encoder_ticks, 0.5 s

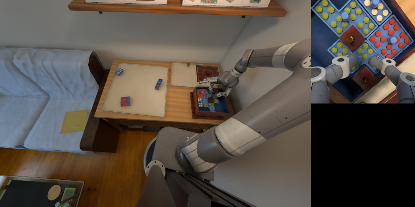R joints 46 32 31 103 -30 73 -87, 512 -148 145, -17 19 -97, 58 81 5, 23, tips 0 -24 176, 30 120 161, 0 22 178, -30 121 160. Torso joints 699. Base. Camera 1 171 788, 44 11 -89, 24 -97 0
2569,2412,2396,3224,1710,2879,1059,23,0,-24,176,30,120,161,0,22,178,-30,121,160,699,0,0,2048

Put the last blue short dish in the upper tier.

2442,2360,2454,3297,1705,2779,1142,24,0,-24,175,30,125,158,0,23,178,-30,125,156,699,0,0,2048
